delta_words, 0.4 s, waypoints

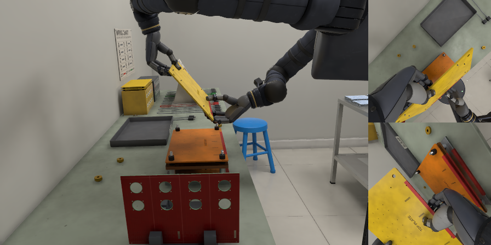R 69 234 977, -95 -29 -8, -30 92 24, 21, tips 15 28 124, 21 64 126, 4 65 125, -12 65 122, -28 69 110. L -33 111 975, 77 64 -3, 63 -75 -20, 0, tips 16 -40 124, 21 -54 126, 3 -52 124, -12 -49 121, -27 -50 109. Base. Camera 448, -1 29 96, 100 5 0

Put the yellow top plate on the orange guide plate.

R right 1 tipaway 0 close 14t500506500i500490500m500492500r500491500l500490500 L up 1 tipaway 0t500461476i497529484m501508496r500504498l500499500
